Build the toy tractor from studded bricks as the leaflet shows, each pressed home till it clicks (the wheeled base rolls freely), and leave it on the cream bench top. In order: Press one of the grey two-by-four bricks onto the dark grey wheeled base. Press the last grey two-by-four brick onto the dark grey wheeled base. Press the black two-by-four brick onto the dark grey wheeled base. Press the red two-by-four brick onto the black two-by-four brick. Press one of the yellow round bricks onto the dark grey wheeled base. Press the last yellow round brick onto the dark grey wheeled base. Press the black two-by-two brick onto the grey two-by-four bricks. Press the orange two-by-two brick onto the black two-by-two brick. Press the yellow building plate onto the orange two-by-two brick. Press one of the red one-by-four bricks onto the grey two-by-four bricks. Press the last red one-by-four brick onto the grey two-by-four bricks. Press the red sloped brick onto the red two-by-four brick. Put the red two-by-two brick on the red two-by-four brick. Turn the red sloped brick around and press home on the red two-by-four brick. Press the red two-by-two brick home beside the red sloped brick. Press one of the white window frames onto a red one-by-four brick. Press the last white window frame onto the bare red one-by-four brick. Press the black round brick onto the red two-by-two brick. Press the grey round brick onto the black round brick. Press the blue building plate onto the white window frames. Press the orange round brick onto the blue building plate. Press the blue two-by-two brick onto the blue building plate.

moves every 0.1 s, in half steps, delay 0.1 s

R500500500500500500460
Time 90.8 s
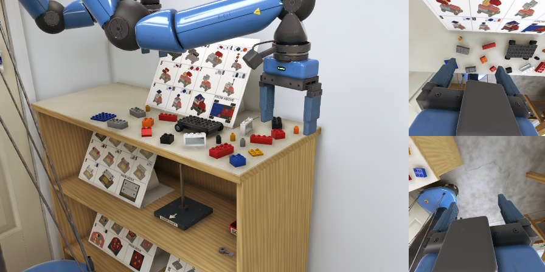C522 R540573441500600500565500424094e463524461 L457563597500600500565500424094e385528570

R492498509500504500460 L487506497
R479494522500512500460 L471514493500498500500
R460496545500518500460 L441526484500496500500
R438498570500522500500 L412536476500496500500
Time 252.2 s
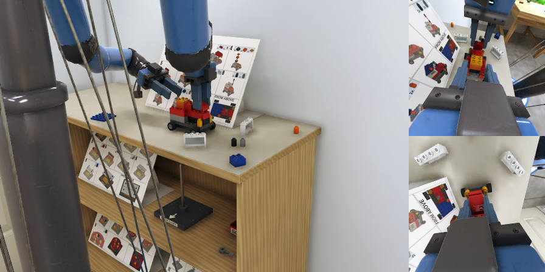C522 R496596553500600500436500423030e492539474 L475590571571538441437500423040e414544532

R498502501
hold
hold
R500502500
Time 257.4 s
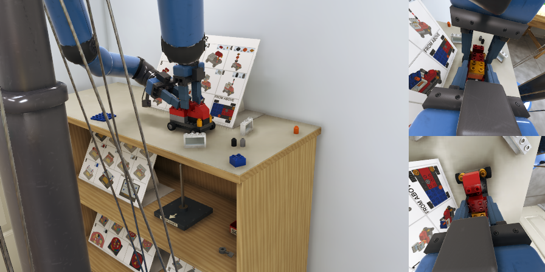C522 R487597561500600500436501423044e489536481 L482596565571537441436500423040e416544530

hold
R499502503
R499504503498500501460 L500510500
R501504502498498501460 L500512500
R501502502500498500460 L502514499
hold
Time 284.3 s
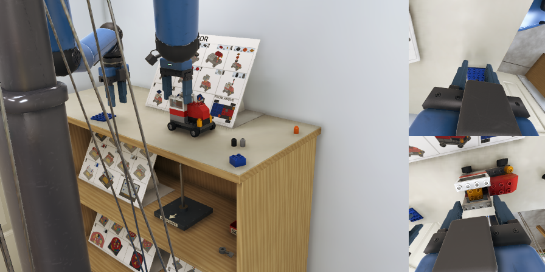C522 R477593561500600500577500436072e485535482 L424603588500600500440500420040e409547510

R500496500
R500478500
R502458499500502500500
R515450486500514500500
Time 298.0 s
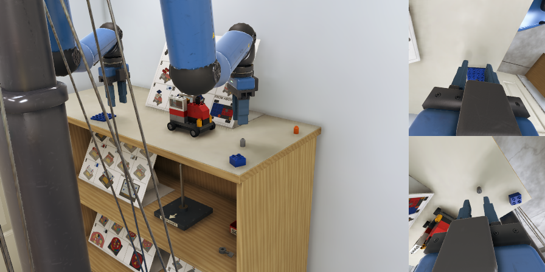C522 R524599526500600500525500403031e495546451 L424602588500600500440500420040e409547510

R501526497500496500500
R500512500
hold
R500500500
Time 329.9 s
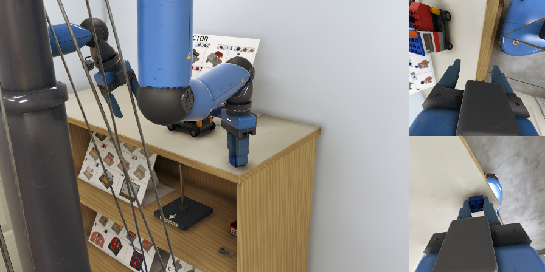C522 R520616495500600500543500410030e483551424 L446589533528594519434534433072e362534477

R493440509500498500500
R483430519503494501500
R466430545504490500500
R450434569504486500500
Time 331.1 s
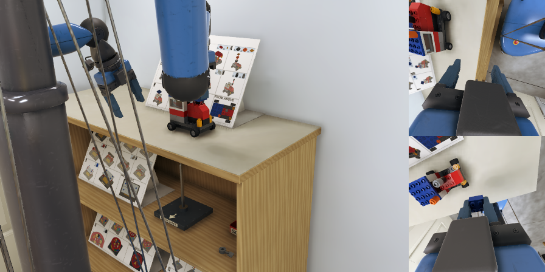C522 R493582537501600504565503424030e490550459 L446589533528594520434534433072e362534477

R457478604496484500500
R464486596497484499500
R473500572498488501500
R484510547498490501500
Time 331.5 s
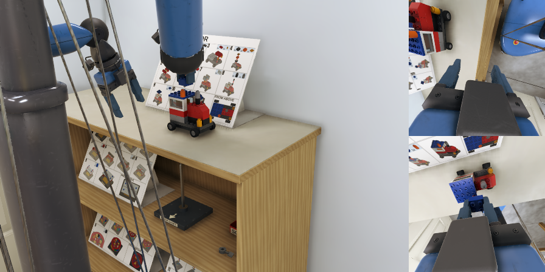C522 R484577560500600501574500432030e487540482 L446589533528594519434534433072e362534477

R494514522
R500514504
R501510497
hold
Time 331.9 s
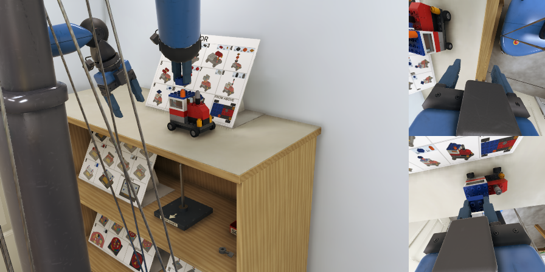C522 R481579567500600500577500436030e486537488 L445589533528594519434534433072e362534477

hold
hold
R500508500
R500514500499500498500
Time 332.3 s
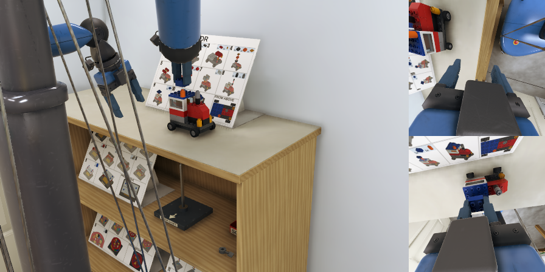C522 R481580566500600500577500436030e486537488 L446589533528594519434534433072e362534477

R499518498
R498516497
R499514498
R500510500
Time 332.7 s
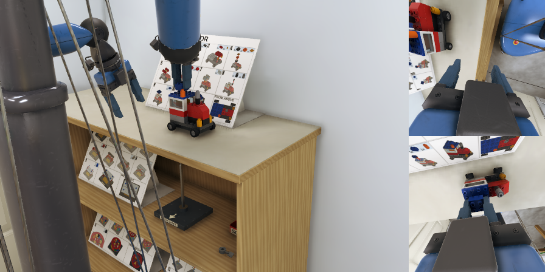C522 R481584566501600500577499436030e486537487 L446589533528594519434534433072e362534477

R500506500
R500504500
R500502500
R500502500
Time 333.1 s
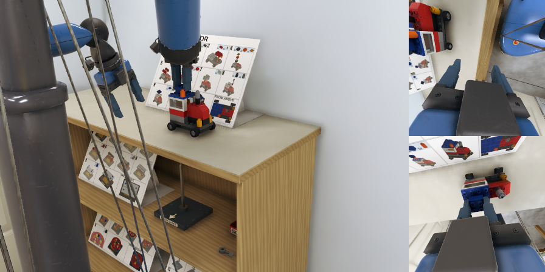C522 R481586566501600500577499436030e486537487 L446589533528594519434534433072e362534477

R500502500
R500502500
R500504500
R500506500
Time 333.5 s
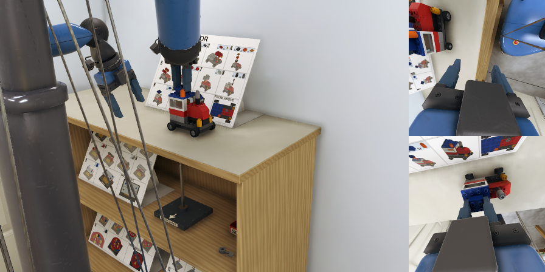C522 R481586566501600500577499436030e486537487 L446589533528594519434534433072e362534477

R499512498
R501518497
R501520497
R501522497
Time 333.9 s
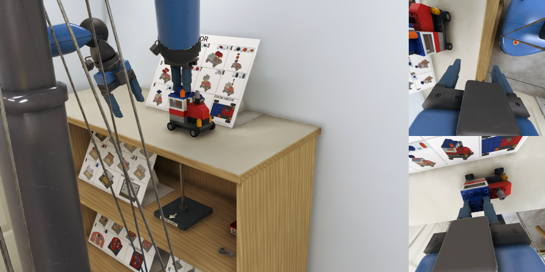C522 R481587566501600500577500436030e486537487 L445589533528594520434534433072e362534477

hold
hold
R502512496
R502504496
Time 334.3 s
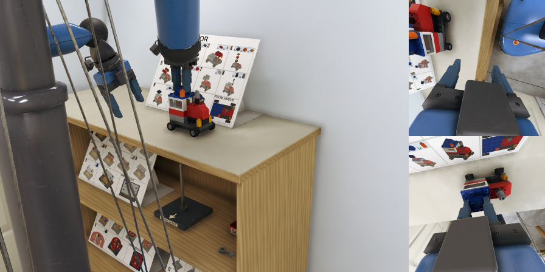C522 R481587566501600500577500436030e486537487 L445589532528594520434534433072e362534477

R501502497
hold
hold
hold
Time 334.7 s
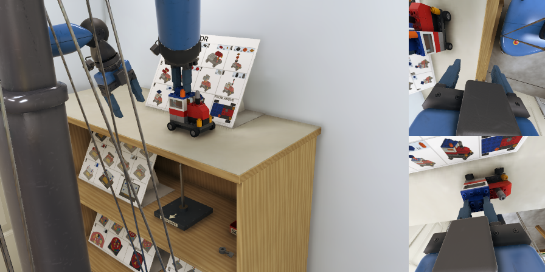C522 R481587566500600500577500436030e486537487 L446589533528594519434534433072e362534477

hold
hold
R500502500500500500510
hold
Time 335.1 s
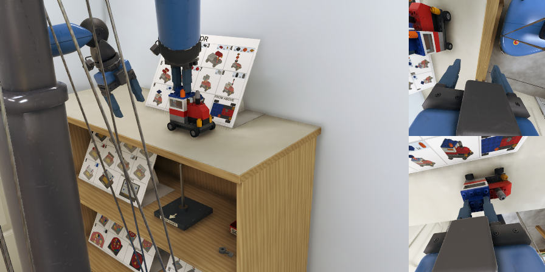C522 R481587566501600500577500436030e486537487 L446589533528594519434534433072e362534477

hold
hold
hold
hold
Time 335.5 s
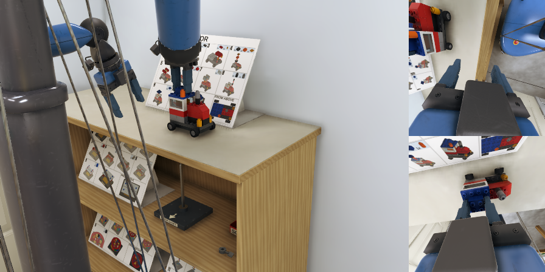C522 R481587566500600500577500436040e486537487 L446589533528594519434534433072e362534477

R500494500
R499478498
R502460499
R513444502500504500500
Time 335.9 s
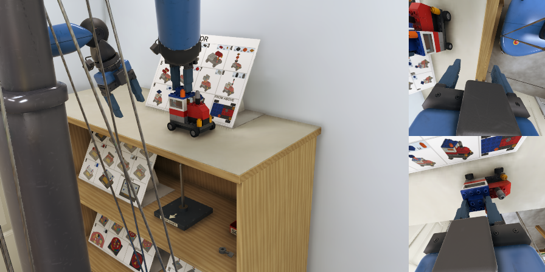C522 R481585566501600500577500436040e486537487 L446589533528594519434534433072e362534477

R533438504500508500500
R567456507498514501500
R597480510498520501500
R608500510500522500500
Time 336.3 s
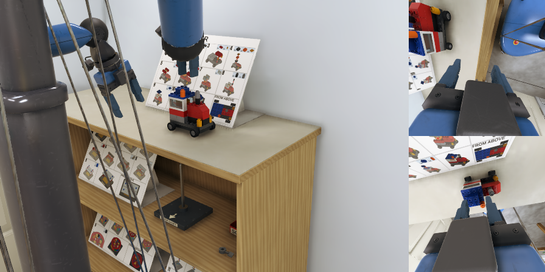C522 R489574567500600500572500431040e489536490 L445589533528594519434534433072e362534477

R606512509500522500500
R583518507500518500500
R557516506500512500500
R530514503501506497500
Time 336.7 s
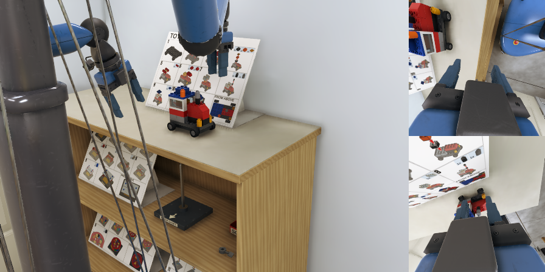C522 R511575569499600500561500421040e498533492 L446589533528594519434534433072e362534477

R514510501501504497500
R504506500
hold
hold
